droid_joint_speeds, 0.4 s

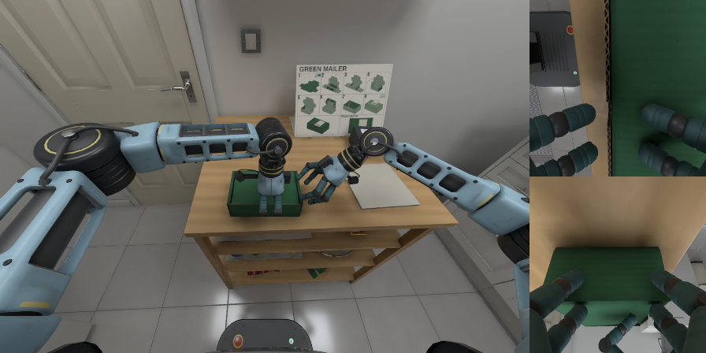R joints 66 56 -67 102 -73 69 38, 477 -127 75, 0 63 -78, -100 0 0, 60, tips 19 -38 131, 19 38 131, -19 39 131, -19 -38 131. L joints 95 13 -97 91 -83 85 76, 430 -16 63, -4 1 -100, 100 0 -4, 33, tips 19 25 110, 19 -24 109, -19 -24 109, -19 25 109. Torso joints 661. Base. Head 0 47. Camera 131 -1 501, 68 0 -73, 0 -100 0

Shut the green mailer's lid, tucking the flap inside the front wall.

[0.00, 0.01, 0.00, 0.00, 0.01, 0.01, 0.00, 0.46, 0.000, 0.000, 0.000, 0.000, 0.000, 0.000, 0.000, -0.004, 0.001, 0.000, 0.000, 0.000, 0.10, 0.09, 0.07, 0.07, 0.05, 0.08, -0.01, 0.70, 0.000, 0.000, 0.000, 0.000, 0.000, 0.000, 0.000, 0.000, 0.000, 0.000, 0.000, 0.000, 0.000, 0.000, 0.000, 0.000, 0.00, 0.00]
